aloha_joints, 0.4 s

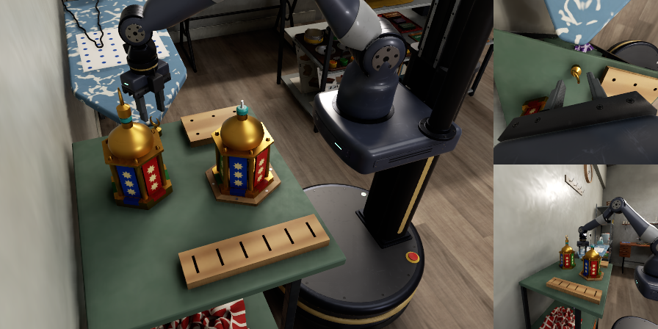R joints 13 51 64 0 65 -133, 602 -120 75, 0 0 -100, -86 -51 0, 44. Torso joints 480. Base. Camera 671 752 683, -25 -68 -68, -94 34 0
[0.219, 0.886, 1.123, 0.002, 1.133, -2.329, 0.40, 0.480, 0.000, 0.000, 0.000]

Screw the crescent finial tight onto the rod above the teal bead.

[0.217, 0.904, 1.135, 0.001, 1.101, -2.326, 0.40, 0.480, 0.000, 0.000, 0.000]
